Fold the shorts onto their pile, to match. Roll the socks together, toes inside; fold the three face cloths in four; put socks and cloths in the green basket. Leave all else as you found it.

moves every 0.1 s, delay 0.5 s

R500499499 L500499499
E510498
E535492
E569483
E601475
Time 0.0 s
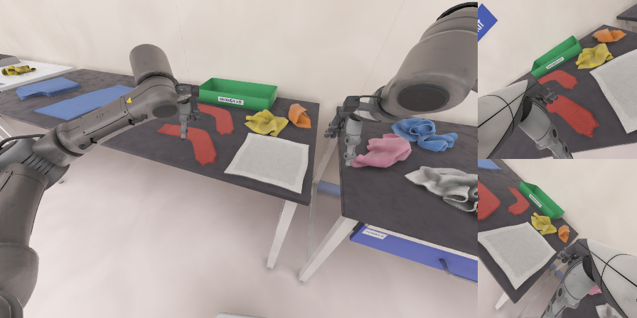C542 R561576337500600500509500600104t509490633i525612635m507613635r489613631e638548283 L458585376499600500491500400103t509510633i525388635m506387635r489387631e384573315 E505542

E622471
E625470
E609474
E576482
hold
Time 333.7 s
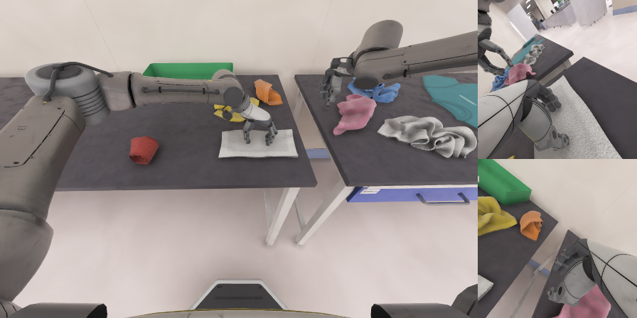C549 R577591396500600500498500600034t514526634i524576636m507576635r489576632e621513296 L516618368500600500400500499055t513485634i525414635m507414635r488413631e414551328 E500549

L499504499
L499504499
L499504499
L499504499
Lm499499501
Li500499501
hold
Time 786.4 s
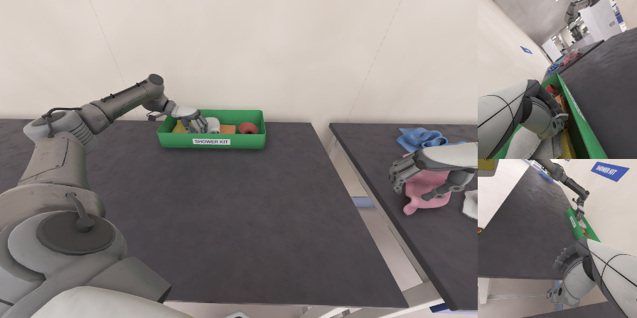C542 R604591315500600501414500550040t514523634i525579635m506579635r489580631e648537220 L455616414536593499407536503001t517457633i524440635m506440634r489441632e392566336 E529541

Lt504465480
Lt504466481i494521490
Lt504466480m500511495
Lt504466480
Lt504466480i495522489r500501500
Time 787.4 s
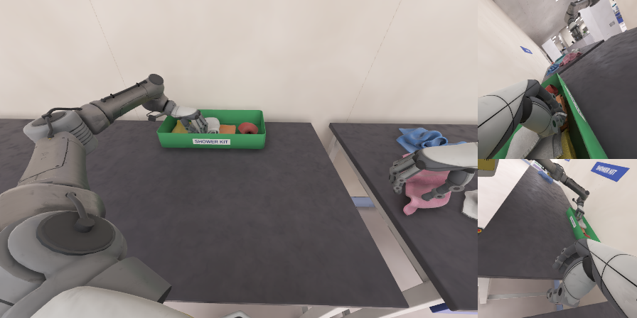C542 R604591315500600501414500550040t514523634i525579635m506579635r489580631e648537220 L455616414536593499407536503000t518453632i525440635m506440634r489445631e392566336 E529541

L500489500501502504500t504466480
L499489501501502505500t504466480i496524488
L497490502500503505500t504466480
L494491503500503505500t504466480
L493493504501504506500t504466480
L492494505501504506500t504466480
L493495505501504506500t504466480
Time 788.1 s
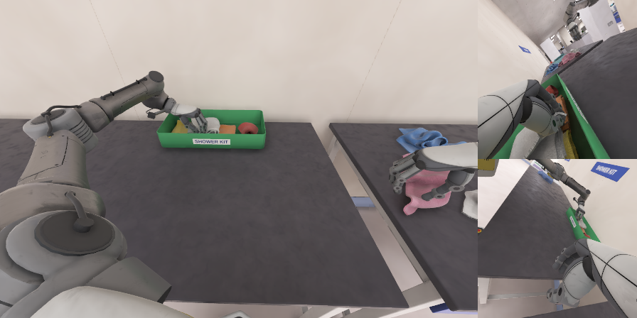C542 R604591315500600501414500550040t514523634i525579635m506579635r489580631e648537220 L455614415535594498406535504000t518453632i525440635m505441634r489446631e392565337 E529541

L493496505501504506500t504465480
L494497505501504506500t504465480
L495497506501504505500t504465480
L495497506501504505500t504466479i496525488
L496498505501503504500t504465479
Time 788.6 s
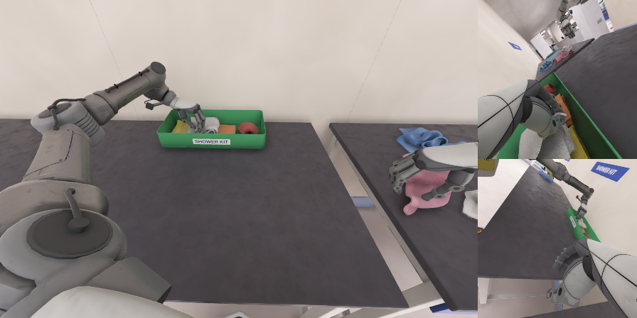C542 R604591315500600501414500550040t514523634i525579635m506579635r489580631e648537220 L451610417524597498404525511000t518453632i524440635m505441634r489446631e397562340 E529541

L497499504501502503500t504465479
L498499501500501502500t504465479
Lt504465479m500512494
L500498499501500501500t504465479
Lt504465479
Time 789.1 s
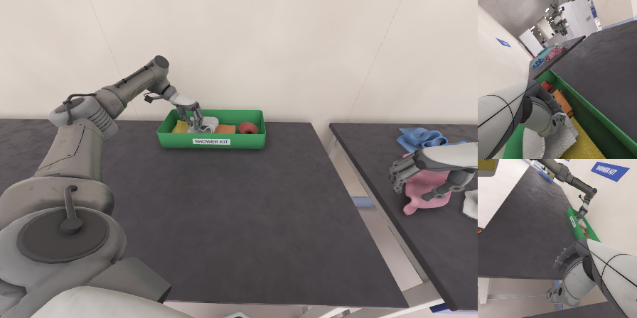C542 R604591315500600501414500550040t514523634i525579635m506579635r489580631e648537220 L448609421515599497403516518000t518453632i524439635m505441634r489446631e404561345 E529541

Lt504465479
Lt504465479
L501499498t504465479
L504499497t504465479
L507500497t504465479
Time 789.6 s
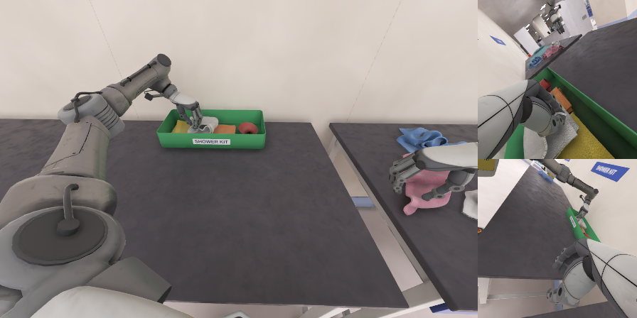C542 R604591315500600501414500550040t514523634i525579635m506579635r489580631e648537220 L447609422512599497403513520000t518453632i525440635m505441634r489446631e406561346 E529541

L508501497500501500500t504465479
L507503497t504465479
L506504497t504465479
L505504497t504465479
L503502497t504465479
Lt504465479
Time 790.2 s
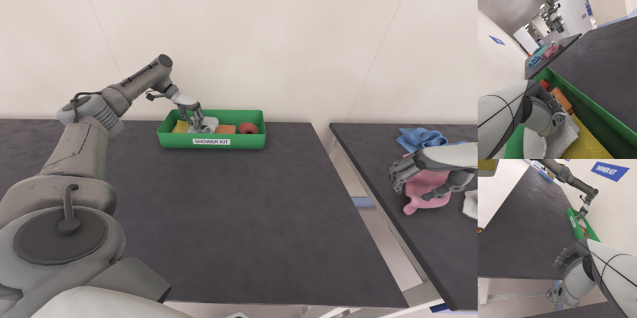C542 R604591315500600501414500550040t514523634i525579635m506579635r489580631e648537220 L448610422512599498403512520000t518452632i525440635m505441634r489446631e406561346 E529541

Lt504465479
Lt504465479
Lt504467481i495523489m501511495
L500498499499499500500t501481490i497513494m501503497r500494501
L499498499t498505500i499496499m501492500r500485501
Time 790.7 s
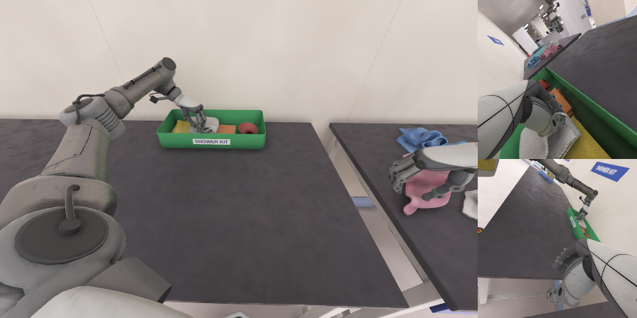C542 R604591315500600501414500550040t514523634i525579635m506579635r489580631e648537220 L451612421512599498403512521000t518452632i525440635m505441634r489446631e406562346 E529541

L499498499500500501500t497519502i499487500m501485501r500480501
L498498499501500502500t496523502i499486500m501485501r500486500
L497498499501500503500t497519502i500488501m501490501r500493499
L495498499501500503500t499507500i500496500m500497500
L495497500501500503500
L494497500501500504500t500498500m500501500
L493497500501500505500t500499500m500500501
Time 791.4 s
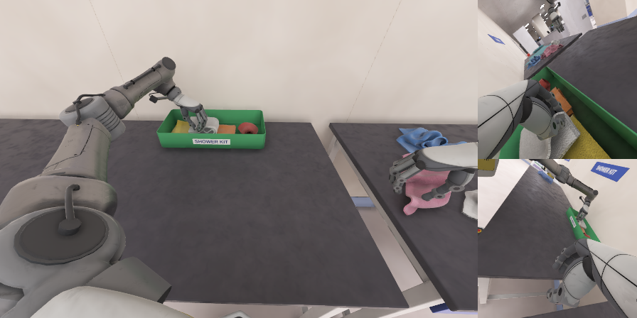C542 R604591315500600501414500550040t514523634i525579635m506579635r489580631e648537220 L450612421511599497403511520013t517462633i525433635m506431635r489430632e407562346 E529541

L493496499501500505500t500494500i499502500m500501500r500503500
L493495499501500505500t501488498i499506499m500503499r500504500
L493493500501500505500t500501500i500500501m500500499r500501500
L495488500501500505500i500499500m500499500r500497500
L497483498501500505500m500499501
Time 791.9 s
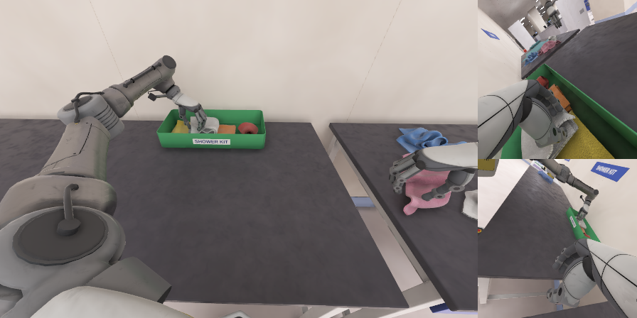C542 R604591315500600501414500550040t514523634i525579635m506579635r489580631e648537220 L447611422505600499402505520031t515473634i525426635m507426635r489426631e406561346 E529541

L500478497502500505500i500499500r500498500e502487500
L502479497501500504500e503487500
L502486498
L501495498
hold
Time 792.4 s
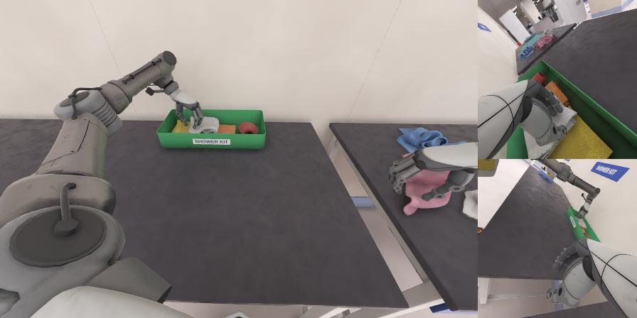C542 R604591315500600501414500550040t514523634i525579635m506579635r489580631e648537220 L443608423496600500402496520028t515471634i525427635m507426635r489427631e406558346 E529541

hold
L504499498501498501500
L509499498501496503500
L514499498501494504500
L516499498501492505500
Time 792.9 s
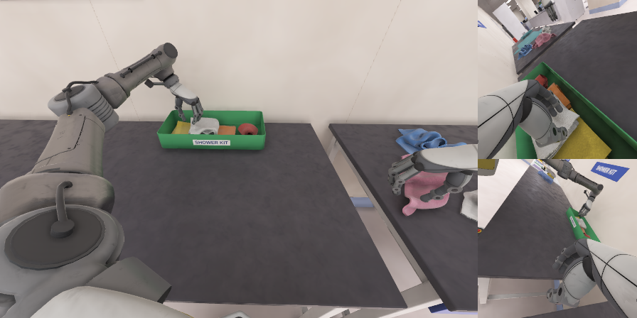C542 R604593315500600501414500550040t514523634i525579635m506579635r489580631e648538220 L443602422492600501402492520030t515473634i525426635m507426636r489426631e406555346 E529541

L516500498501491505500
L516500498502492505500
L516502498502494504500
L516503498501497504500
L514506498500499504500
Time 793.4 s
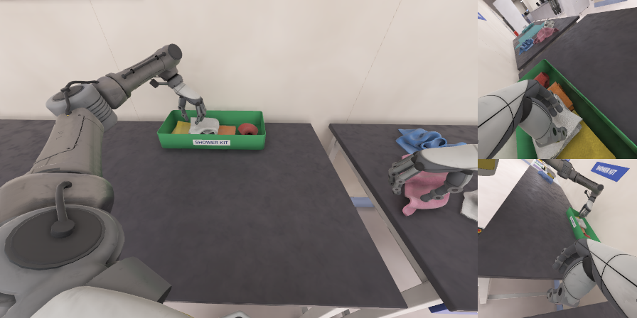C542 R604592315500600501414500550040t514523634i525579635m506579635r489580631e648538220 L447603422487599501402487514030t515473634i525426635m507426636r489426631e405554346 E529541

L512509498500500503500
L507511498500500502500
L502511498
L500511498
L500512499
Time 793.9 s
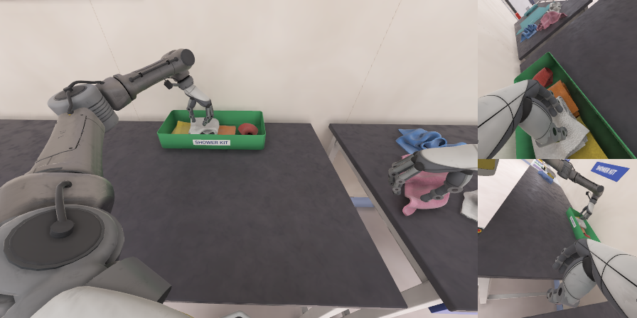C542 R604592315500600501414500550040t514523634i525579635m506579635r489580631e648538220 L455604422478598501402478503030t515473634i525426635m507426636r489426631e406554346 E529541

L500510499
L500507499
hold
hold
hold
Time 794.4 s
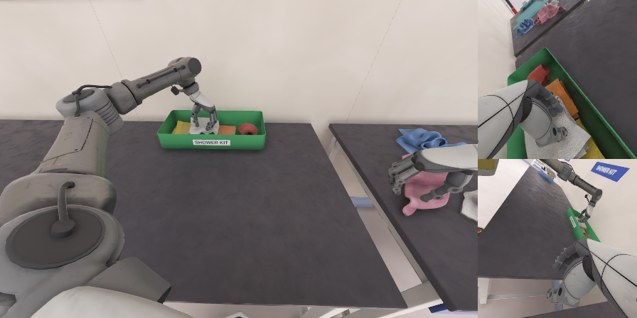C542 R604592315500600501414500550040t514523634i525579635m506579635r489580631e648538220 L457610422476597501403476503030t515473634i525426635m507426636r489426631e407557347 E529541

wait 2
L499494499
L498489499
L498483498
L499480497
Re500502503 L500478496500500499500e501489501
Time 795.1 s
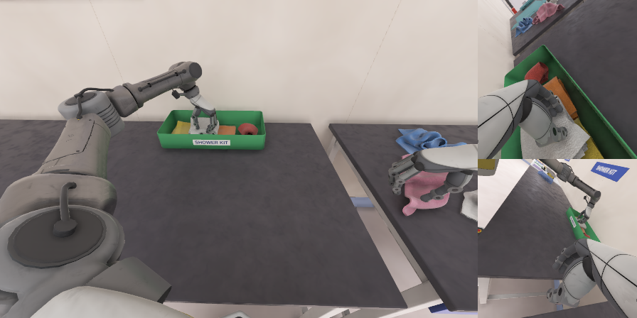C542 R604592315500600501414500550040t514523634i525579635m506579635r489580631e648538220 L457613422476597501403476503030t515473634i525426635m507426636r489426631e407559347 E529541

L501479494
L502481493500500498500
L504484492
L503487493
L502490494500500499500
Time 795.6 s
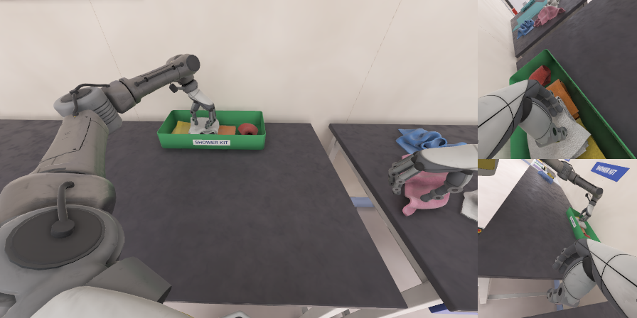C542 R604592315500600501414500550040t514523634i525579635m506579635r489580631e648538220 L457606422476597501403476503030t515473634i525426635m507426636r489426631e407556347 E529541

L501494496
hold
hold
Rt500498500i500502500m500502500r500502500 L500488494500498498500t500502501i500498500m500498500r500498500
Rt499494500i500506500m500506500r500506500 L499477488500495496500t499505501i500494500m500494500r500494500
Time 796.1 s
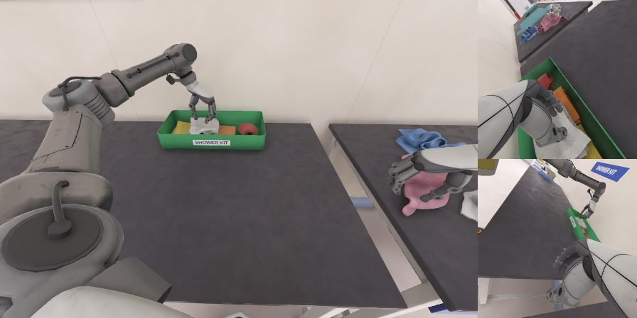C542 R604593315500600501414500550040t514523634i525579635m506579635r489580631e648538220 L458598419478598501402478503030t515473634i525426635m507426636r489426631e405552345 E529541

Rt499491500i500509500m500509500r500509500 L497467481500490494500t499508500i500491500m500491500r500491500
Rt498489500i500511500m500511500r500511500 L496466475500487494500t498510500i500489500m500489500r500490500
Rt498489500i500511500m500511500r500511500 L495469471500484494500t498511500i500489500m500489500r500489500
Rt498489500i500511500m500511500r500511500 L496475470500483495500t498511500i500489500m500489500r500489500
Rt498489500i500511500m500511500r500511500 L497483474500485497500t498511500i500489500m500489500r500489500
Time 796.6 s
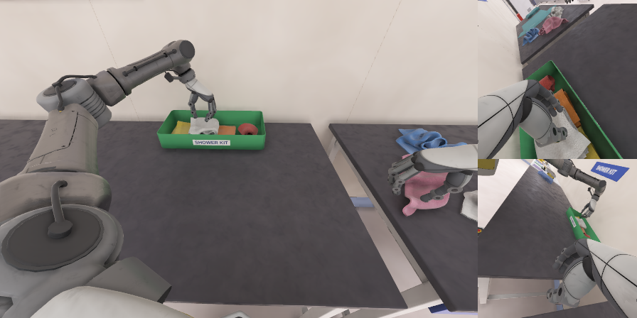C542 R604593315500600501414500550042t514522634i525580635m506580635r489580631e648538220 L458595417481598501402481501032t515474634i525425636m507425636r489425631e403551344 E529541

Rt498489500i500511500m500511500r500511500 L498489480500489498500t498511499i500489500m500489500r500489500
Rt498489499i500510500m500511500r500510500 L499494488t498511500i500489500m500489500r500489500
Rm500507500r500507500 Lt498511500i500489500m500489500r500489500
Lt499509500i500491500m500491500r500491500
Rt500499500
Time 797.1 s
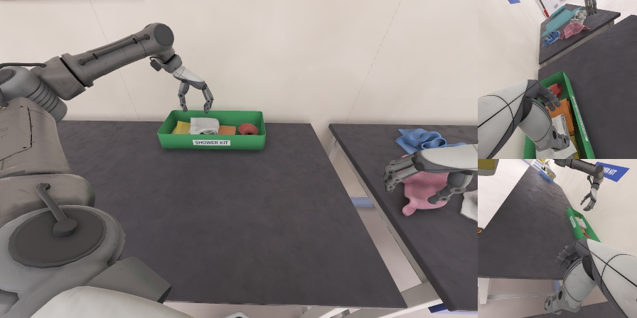C542 R604592315500600501414500550071t512508634i525595635m506595635r489595631e648538220 L457581406489599498403489479060t512487635i525411636m507411636r489410631e389542333 E529541

hold
hold
hold
L499499499
hold
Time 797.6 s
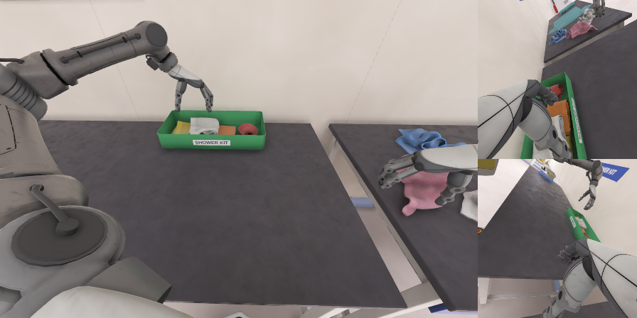C542 R604593316500600501414500550098t509494633i525608635m506608636r488609631e648538221 L456579400491600497405491469097t509505634i525392636m507393636r488392632e384539328 E529541

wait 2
L500498486500498499500
L501498471500496499500
L501498458501494498500
L502498450501493498500
L504498447501492498500
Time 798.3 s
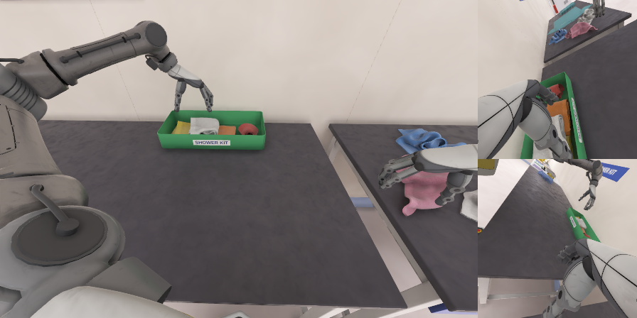C542 R604593315500600501414500550098t509494634i525608635m506608636r488609631e648538221 L456579401491600497405491470099t509506634i525391636m507392636r488391632e384539328 E529541

L506499448500493498500
L507502448500496497500
L508505450501498497500e492479466
L509508453501500497500
L509509459500500497500
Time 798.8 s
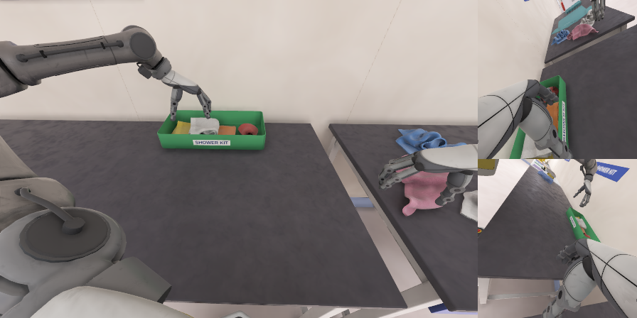C542 R604592315500600501414500550098t509494634i525608635m506608636r488609631e648538221 L457578383494600498408493461099t509506634i525391636m507391636r488391632e376531315 E529541

L507507472
L504504484500500498500
L501502491500500498500e504488493
L499501492e514470489
L502501492e522462492
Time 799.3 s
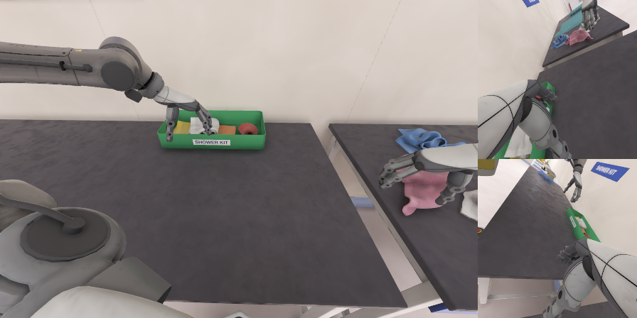C542 R604592316500600501414500550098t509494634i525608635m506608636r488609631e648538221 L461580358498600500410498456099t509506634i525391636m507391636r488391632e371517296 E529541

L504501494e516476498
Le506493502
hold
hold
hold
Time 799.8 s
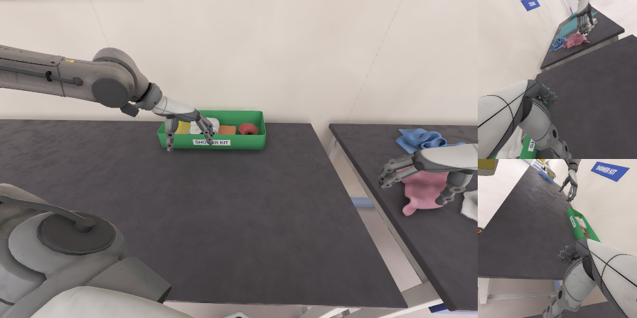C542 R604592316500600501414500550098t509494634i525608635m506608636r488609631e649538221 L463583351500600500411500455099t509506634i525391636m507391636r488391632e373509289 E529541

hold
E511496
E536488
E571476
E604465
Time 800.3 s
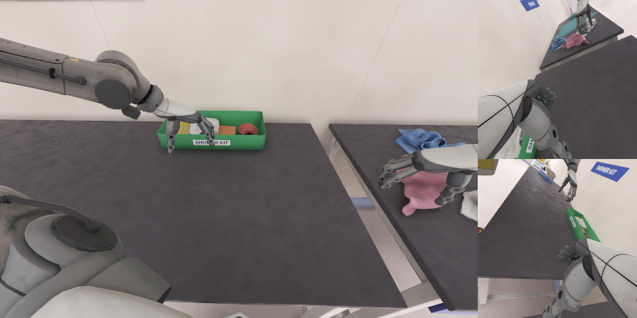C542 R604593316500600501414500550098t509494634i525608635m506608636r488609631e648538221 L464583350501600500411500455099t509506634i525391636m507391636r488391632e377502288 E529541

E629456
E640453
E635454
E615461
L499499499 E582472
hold
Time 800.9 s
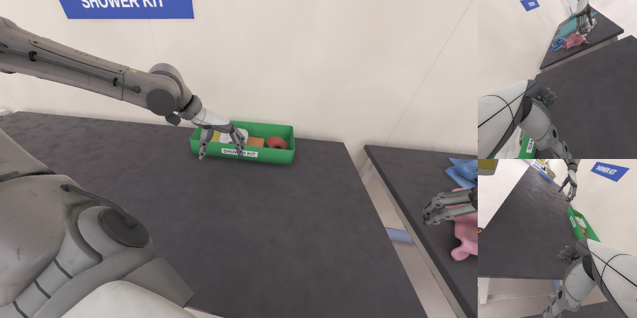C537 R621594289500600501427500569098t509494634i525608635m506608636r488609631e643540187 L493585355500600500403500477099t509506634i525391636m507391636r488391632e394504313 E542537

hold
hold
hold
hold
hold
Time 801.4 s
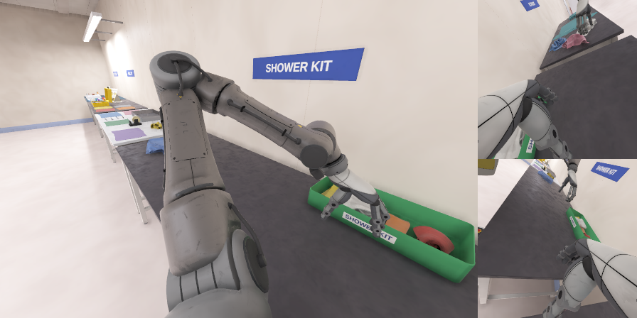C524 R635600202501600500484500599098t509494634i525608635m506608636r488609631e590545107 L572591332500600499409500541099t509506634i525391636m507391636r488391632e469510359 E579524

hold
hold
hold
hold
hold
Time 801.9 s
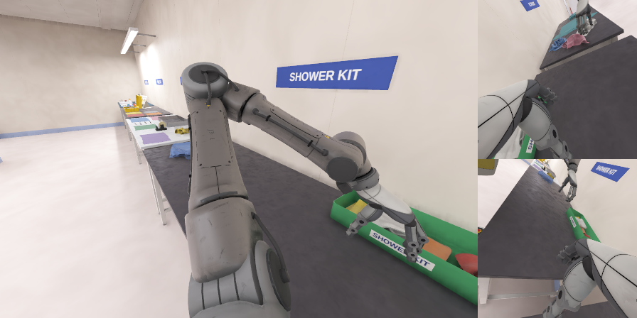C523 R633600192501600500491500600098t509494634i525608635m506608636r488609631e581546101 L580591326500600499412500547099t509506634i525391636m507391636r488391632e478510361 E583523

hold
hold
hold
hold
hold
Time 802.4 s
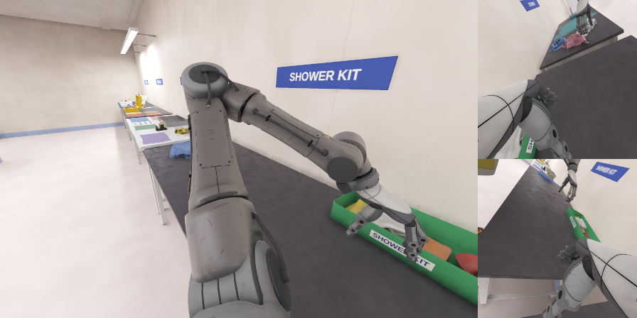C523 R633600192501600500491500600098t509494634i525608635m506608636r488609631e581546101 L580591326500600499412500547099t509506634i525391636m507391636r488391632e478510361 E583523

done
